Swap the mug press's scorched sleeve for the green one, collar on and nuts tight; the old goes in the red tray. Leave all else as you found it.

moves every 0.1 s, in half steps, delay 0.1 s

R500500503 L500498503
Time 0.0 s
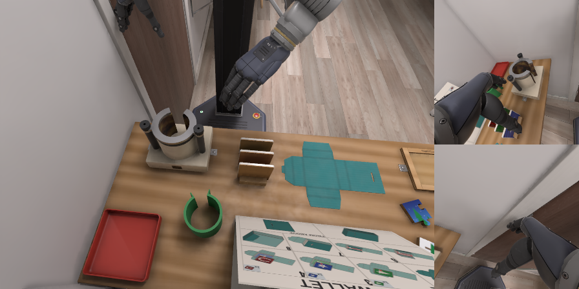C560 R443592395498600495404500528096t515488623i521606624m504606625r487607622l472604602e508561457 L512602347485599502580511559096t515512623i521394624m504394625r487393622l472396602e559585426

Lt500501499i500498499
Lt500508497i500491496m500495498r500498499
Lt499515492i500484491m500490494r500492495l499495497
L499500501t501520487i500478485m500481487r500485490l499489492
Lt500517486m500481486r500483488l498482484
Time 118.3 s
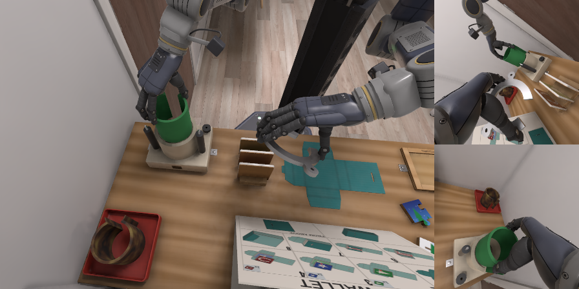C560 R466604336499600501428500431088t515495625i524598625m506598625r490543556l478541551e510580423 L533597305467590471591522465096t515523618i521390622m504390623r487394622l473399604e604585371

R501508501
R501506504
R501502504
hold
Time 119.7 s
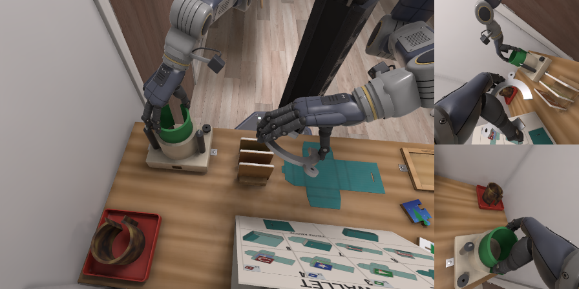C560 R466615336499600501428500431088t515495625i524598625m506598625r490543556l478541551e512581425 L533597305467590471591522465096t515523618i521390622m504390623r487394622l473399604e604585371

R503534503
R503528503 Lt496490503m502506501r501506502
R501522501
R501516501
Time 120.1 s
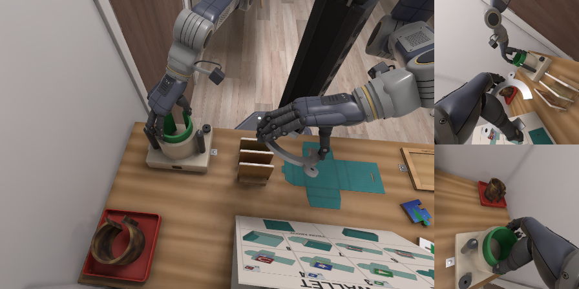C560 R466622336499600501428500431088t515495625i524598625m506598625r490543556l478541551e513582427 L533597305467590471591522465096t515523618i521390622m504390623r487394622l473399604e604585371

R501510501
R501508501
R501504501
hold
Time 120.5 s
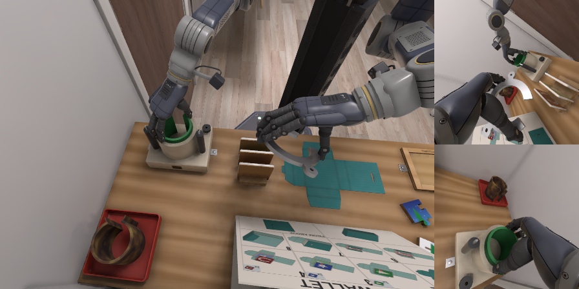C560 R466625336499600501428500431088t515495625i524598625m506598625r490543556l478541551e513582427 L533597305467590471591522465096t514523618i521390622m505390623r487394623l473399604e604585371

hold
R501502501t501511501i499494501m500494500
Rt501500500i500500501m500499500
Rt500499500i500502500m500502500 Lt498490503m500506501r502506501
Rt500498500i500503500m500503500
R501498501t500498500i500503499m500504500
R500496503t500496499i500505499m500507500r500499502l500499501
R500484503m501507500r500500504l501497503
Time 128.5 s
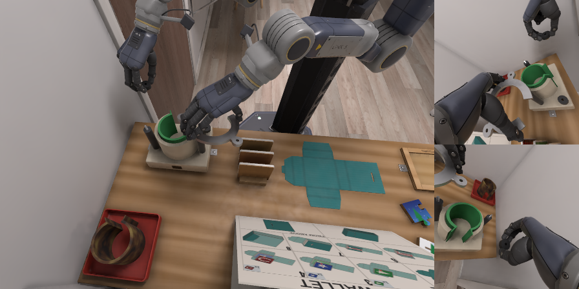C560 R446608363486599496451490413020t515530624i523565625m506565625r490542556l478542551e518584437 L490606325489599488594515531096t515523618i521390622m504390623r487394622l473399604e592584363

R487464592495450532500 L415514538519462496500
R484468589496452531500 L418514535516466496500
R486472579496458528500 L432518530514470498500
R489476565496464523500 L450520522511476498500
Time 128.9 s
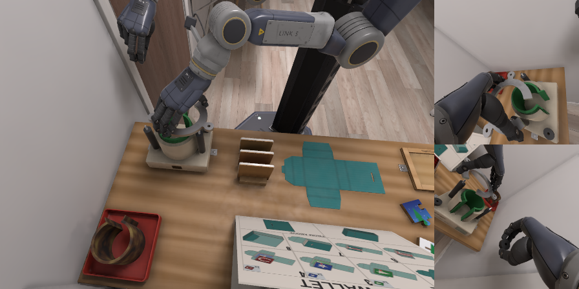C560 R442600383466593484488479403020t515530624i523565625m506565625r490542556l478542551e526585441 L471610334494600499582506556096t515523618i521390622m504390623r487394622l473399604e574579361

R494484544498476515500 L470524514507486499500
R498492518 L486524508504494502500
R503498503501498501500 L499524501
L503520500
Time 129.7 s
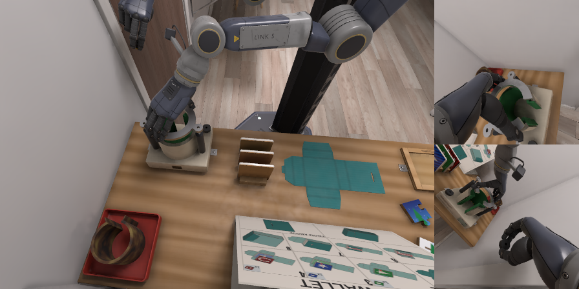C560 R440598390460589477505477403020t515530624i523565625m506565625r490542556l478542551e525585441 L465618336495600504577502564096t515523618i521390622m504390623r487394622l473399604e566576362

L503498500500498500500
hold
hold
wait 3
R503498497 L504496499
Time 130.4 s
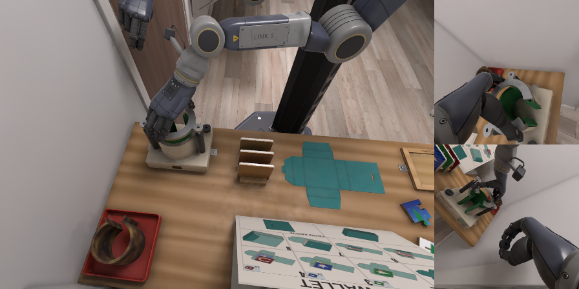C560 R440598390460589477505477403020t515530624i523565625m506565625r490542556l478542551e525585441 L465619336495600504576502565096t515523618i521390622m504390623r487394623l473399604e566576362

hold
Rt500513497r500501500
hold
hold
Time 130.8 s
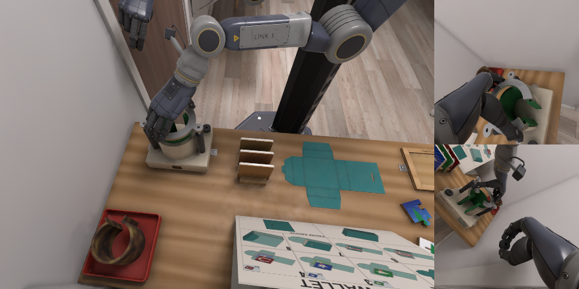C560 R440598390460589477505477403020t515530624i523565625m506565625r490543556l478542551e525585441 L465618336495600504576502565096t515523618i521390622m504390623r487394623l473399604e566576362

hold
Lt498490503m500506501r502507501
L503500500
L503502500
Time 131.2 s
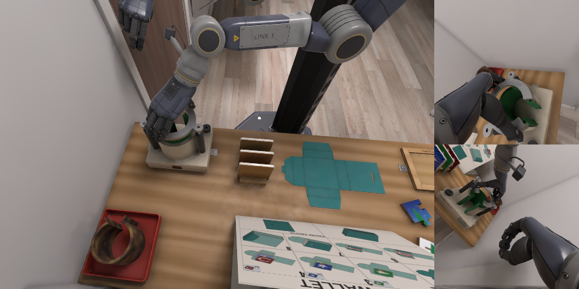C560 R440598390460589477505477403020t515530624i523565625m506565625r490543556l478542551e525585441 L465618336495600504576502565096t515523618i521390622m504390623r487394622l473399604e566576362

L503504500
L503504500
L503506500
L503508500
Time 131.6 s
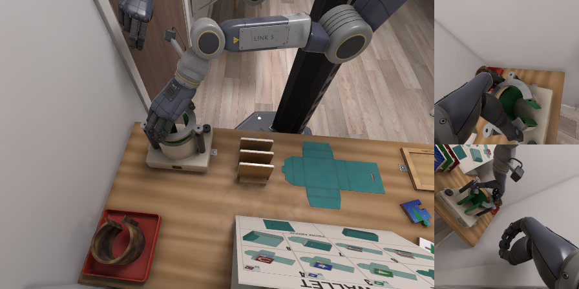C560 R440598390460589477505477403020t515530624i523565625m506565625r490543556l478542551e525585441 L465620336495600504576502565096t515523618i521390622m504390623r487394622l473399604e566576362

L503510500
L503510500
L503508500
L503508500
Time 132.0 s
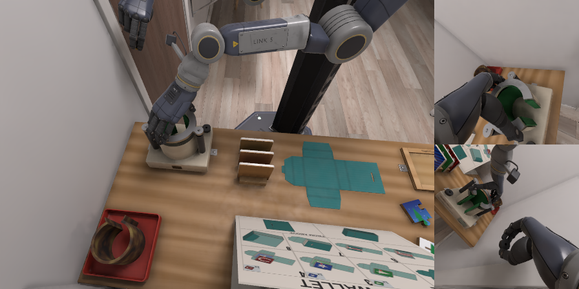C560 R440598390460589477505477403020t515530624i523565625m506565625r490543556l478542551e525585441 L465623336495600504576502565096t515523618i521390622m504390623r487394622l473399604e566576362

L503506500
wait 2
L503500500i499511503m500505501r501505501
Lt498497501i499504501m500502500r500502500l500499500
Lt500501500i500499500m500499500r500499500
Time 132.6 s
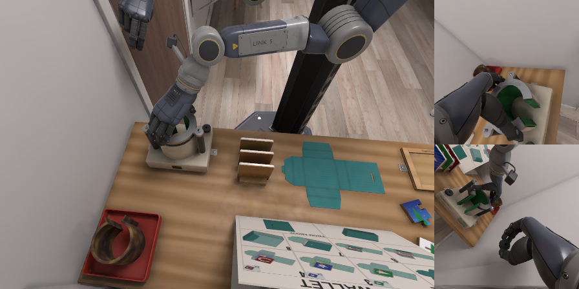C560 R440598390460589477505477403020t515530624i523565625m506565625r490543556l478542551e525585441 L465624336495600504576502565096t515523618i521390622m504390623r487394622l473399604e566576362

Lt500502499i500498499m500498499r501498499l500499499
L503496500t500503498i500497498m500497498r501497498l500498499
L503494500t501504497i500497497m500496497r500496497l500497498
L503482500t500508494i500488491m500488491r500484489l500487491
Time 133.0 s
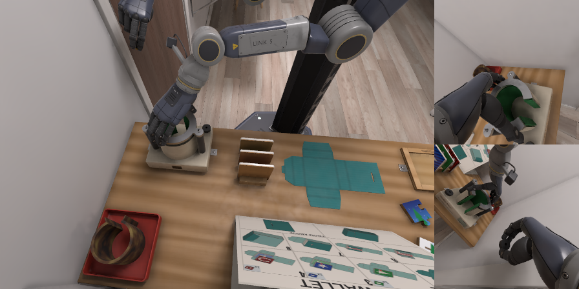C560 R440598390460589477505477403020t515530624i523565625m506565625r490543556l478542551e525585441 L465624336495600503576502565096t515526616i521387620m504387622r487391621l472397603e566576362

L503470500t498506495m500488492l499485488
L503462500t499503497r500488492
L503458500
L503460500t501499500l499495495
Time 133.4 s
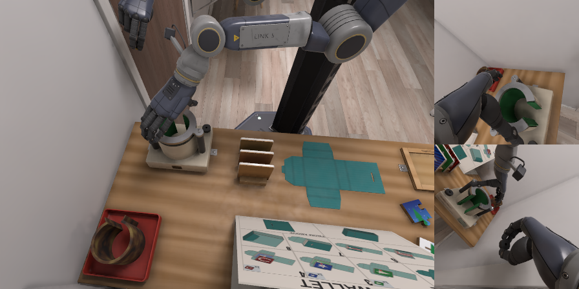C560 R440598390460589477505477403020t515530624i523565625m506565625r490543556l478542551e525585441 L465616336494600503576502565096t514532611i521375612m504375614r487375610l472383592e566576361

L503466500
L503480500
hold
hold
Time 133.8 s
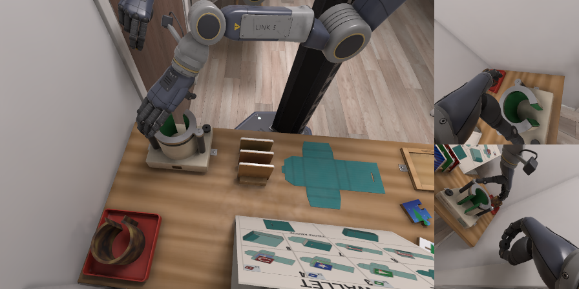C560 R440598390460589477505477403020t515530624i523565625m506565625r490543556l478542551e525585441 L465611336495600504576502565096t515531611i522375612m504375613r487375610l471379588e565575361

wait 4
L508496503500490500500t500493505i500508506m500509506r501509506l501508507
L517494506500478500500t500488508i500512509m500513509r501512509l501511510
L524494514499466499500i500512509m500513509r500512508l501511509
L529494517500456497500t500493504i500513508m500513507r500512507l500510508
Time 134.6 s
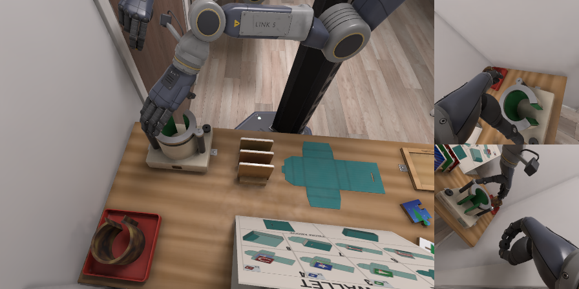C560 R440598390460589477505477403020t515530624i523565625m506565625r490543556l478542551e525585441 L467611337495600503568501573096t515523617i521383618m504384620r488384617l472387596e565575363

L530496518500452497500i500514506m500513504r500513504l500510507
L533498518500448497500t500497501i500515504m500513502r500512502l500510506
L533498518500446497500t500495503i500512502m500511501r500511501l501509505
L533498518499446496500t500493504i500511500m500512500r500512500l501508504
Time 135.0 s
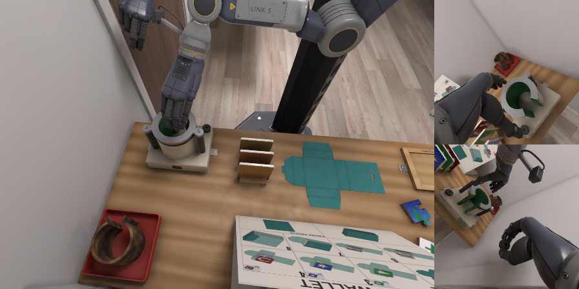C560 R440598390460589477505477403020t515530624i523565625m506565625r490543556l478542551e525585441 L473610341495600501535500594096t515517620i521401626m504400625r488399621l472400604e563574368

L535500520500446494500t500489504i500511500m500512500r500512500l500503501
L535500520502448496500t500487503i500511500m500511500r500512500l500508503
L533500518500450497500t500490501i500512500m500512500r500512500l500512502
L532504517500450497500t500487500i500511500m500512500r500512500l500513501
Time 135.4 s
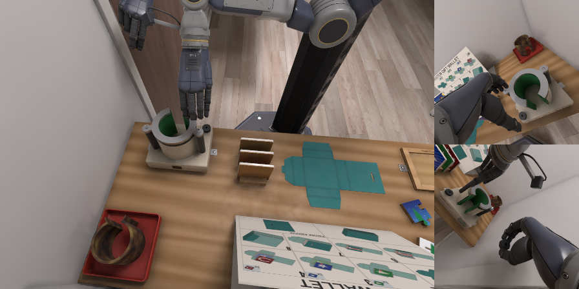C560 R440598390460589477505477403020t515530624i523565625m506565625r490543556l478542551e525585441 L480610345498600500500500600080t515507624i521413626m504413625r488412622l473408608e559572371

L526512514500458497500t500490500i500510500m500511500r500510500l500510500
L521524511500470497500t500489500i500505500m500505500r500505500l500503499
L514538506501482499500t500489500i500503500m500503500r500503500l500504500
L508550503501490499500t500489500
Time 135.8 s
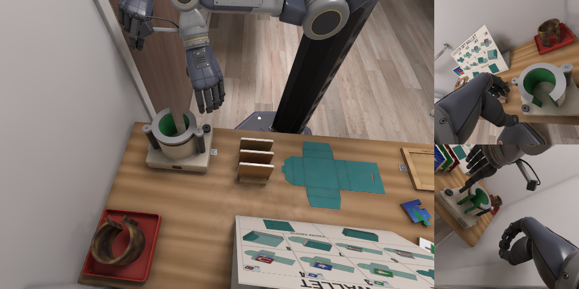C560 R440598390460589477505477403020t515530624i523565625m506565625r490543556l478542551e525585441 L486615348500600499467500594052t515492625i521425626m504426626r488425622l473421609e555568374

L504556502t500494500
L503558500t500496499i500504499m500502499
L503558500t500497500i500501500m501500500
L503556500t500494500i500503500m500501500
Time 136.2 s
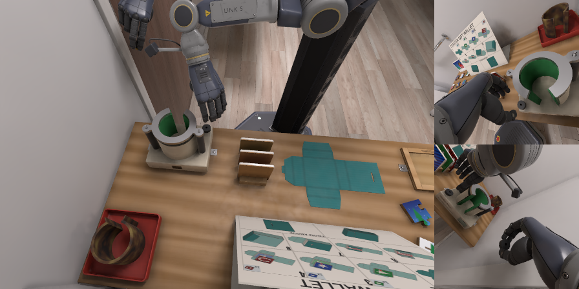C560 R440598390460589477505477403020t515530624i523565625m506565625r490543556l478542551e525585441 L486626348501600500464500593042t515484624i521427625m504427625r488426622l473424609e554568374

L503546500t501487498i499505499m500503499
L503534500t500498500i500499500m500499500
L501518499m500499500
hold
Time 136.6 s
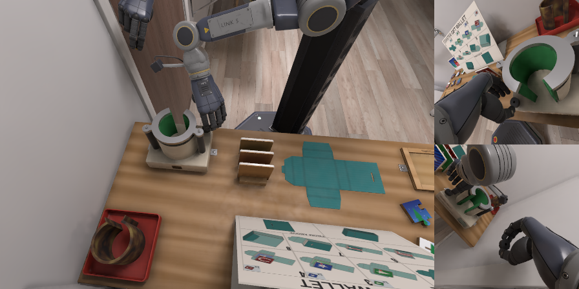C560 R440598390460589477505477403020t515530624i523565625m506565625r490543556l478542551e525585441 L486637348500600500464500593030t516474623i521431625m504429625r488426622l473424609e552566373

hold
hold
hold
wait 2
L504506499t500497500i500501500r500502500l500502500
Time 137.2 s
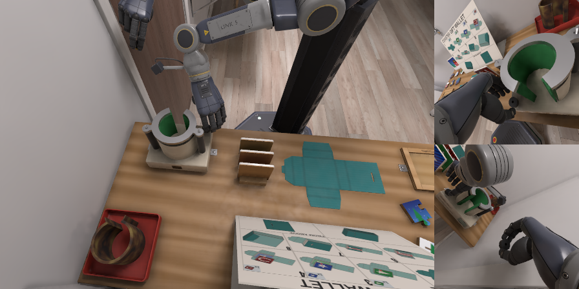C560 R440598390460589477505477403020t515530624i523565625m506565625r490543556l478542551e525585441 L486638348500600500464500593037t515479624i521427625m504427625r488426622l473424609e552566373

L506512500t501491498i500505499m500502499
L504514499t500496500i500502500m500501500
L504514499t500502500
L503516500m500500501
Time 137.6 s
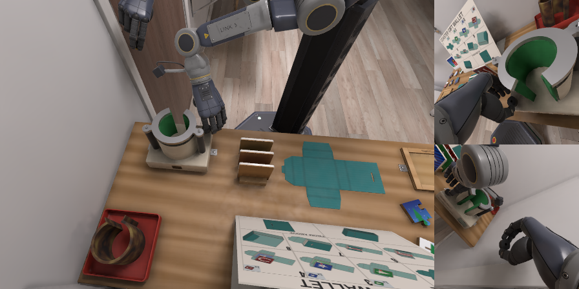C560 R440598390460589477505477403020t515530624i523565625m506565625r490543556l478542551e525585441 L486641348500600500464500593030t515474624i521430625m504428625r488428622l473426609e552565373

L503516500i500499500
L503512500
L503508500
L503504500
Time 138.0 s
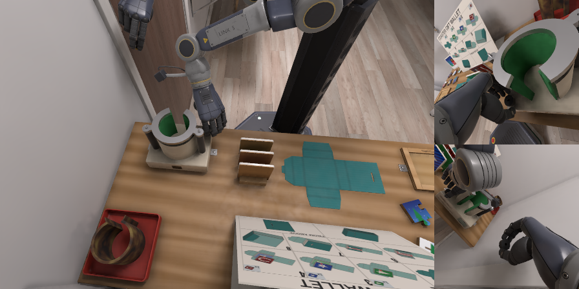C560 R440598390460589477505477403020t515530624i523565625m506565625r490543556l478542551e525585441 L486644348500600500464500593035t515478624i521429625m504428625r488428622l473426609e550564372

hold
hold
Lt500496500i500504500m500505500r500504500l500504500
Lr500505500l500505500
Lt500496500i500504500m500506500r500505500
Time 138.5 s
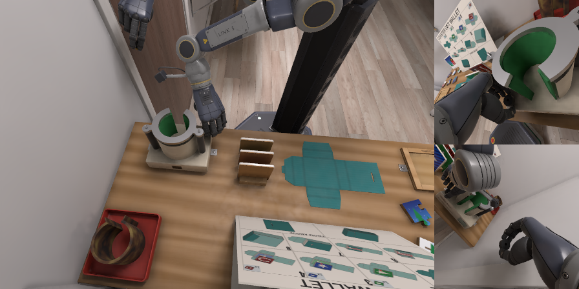C560 R440598390460589477505477403020t515530624i523565625m506565625r490543556l478542551e525585441 L486644348500600500464500593031t515476624i521431625m504430626r488430622l473428609e549563372

Lt500497500i500504500m500505500r500505500l500505500
Lt500497500i500504500m500504500r500504500l500504500
Lt500497500i500504500
Lt500498500i500501500r500505500l500505500
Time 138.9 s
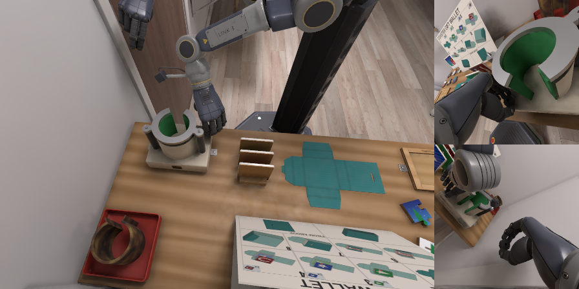C560 R440598390460589477505477403020t515530624i523565625m506565625r490543556l478542551e525585441 L486644348500600500464500593023t515473624i521435625m504436626r488436622l472434609e549563372

Lt500493498i499503499m500502499
Lt501487496i499506498m500503498
Lt501487496m500504498
Lt501487497i500508498m500505498r500502500l500502500
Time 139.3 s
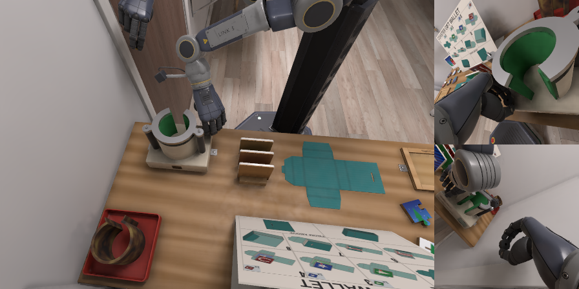C560 R440598390460589477505477403020t515530624i523565625m506565625r490543556l478542551e525585441 L486645348500600500464500593021t515471623i521435625m504436625r488440622l472438609e549563372

hold
hold
hold
L503476500
